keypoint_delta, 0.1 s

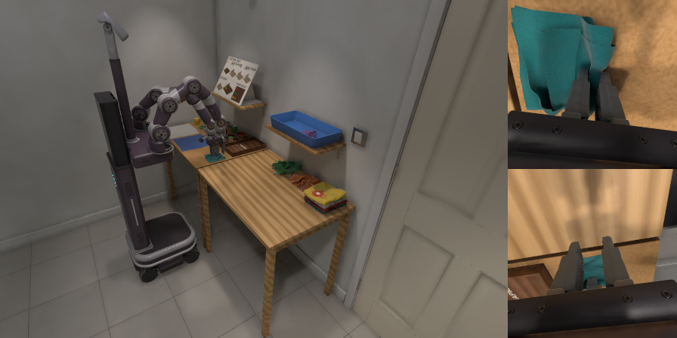R -200 828 1634, -5 99 9, -84 1 -54, 27. L -276 937 1813, 3 100 -6, -50 7 86, 14. Base. Camera 951, 1 50 86, 100 -2 0

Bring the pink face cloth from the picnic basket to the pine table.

R500500500 L502502498501500495497500503 B500500500
